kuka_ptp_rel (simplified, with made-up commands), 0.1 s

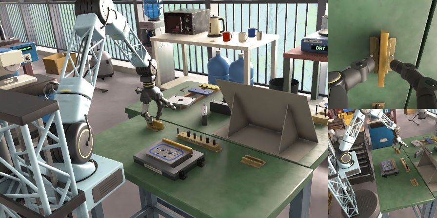R joints -20 38 -7 101 6 39 19, 728 174 58, 4 0 -100, 99 -15 4, 27, tips 0 -26 176, 30 125 157, 0 24 178, -30 124 157. Torso joints 492. Camera -525 -843 767, 74 56 -38, 57 -82 -9

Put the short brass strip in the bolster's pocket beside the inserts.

PTP_REL {A1 0.03, A2 0.13, A3 0.03, A4 0.07, A5 0.03, A6 -0.20, A7 -0.03}
GRIP(15.5)
SET_thumb({thumb_x 0.0, thumb_y 2.0, thumb_z 0.0})
SET_middle({middle_x 0.0, middle_y -1.5, middle_z 0.0})
